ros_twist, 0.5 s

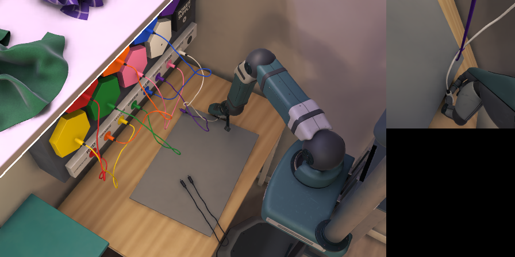R 511 -305 3, -14 -39 -91, 99 -1 -14, 2, tips 18 34 106, 18 58 108, 6 44 68. Base. Camera 95 682 1493, 27 -48 -83, -86 -51 1

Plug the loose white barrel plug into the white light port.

twist: {linear: {x: -0.050, y: -0.001, z: 0.097}, angular: {x: 0.00, y: 0.00, z: -0.05}}
gripper: {position: 0.000}
thumb: {thumb_x: 0.000, thumb_y: 0.015, thumb_z: -0.005}
index: {index_x: 0.002, index_y: -0.014, index_z: -0.008}
middle: {middle_x: 0.000, middle_y: 0.000, middle_z: -0.005}
cmd_vel: {linear: {x: 0.000, y: 0.000}, angular: {z: 0.000}}
